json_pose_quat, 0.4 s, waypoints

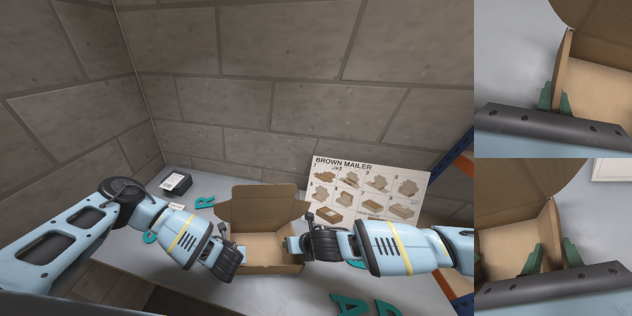R 412 -159 49, 42 19 -89, 20 -97 -11, 40. L 375 72 24, 51 7 -86, 14 -99 1, 9. Base. Camera 94 11 660, 81 9 -58, 11 -99 0
{"right": {"position": [0.412, -0.159, 0.049], "rotation": [0.076, -0.968, -0.087, -0.224], "gripper": 0.040}, "left": {"position": [0.375, 0.072, 0.024], "rotation": [0.015, -0.961, -0.070, -0.267], "gripper": 0.009}, "base": [0.000, 0.000, 0.000]}

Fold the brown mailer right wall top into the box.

{"right": {"position": [0.413, -0.165, 0.032], "rotation": [0.023, -0.953, -0.071, -0.294], "gripper": 0.025}, "left": {"position": [0.376, 0.071, 0.021], "rotation": [0.012, -0.958, -0.074, -0.278], "gripper": 0.000}}
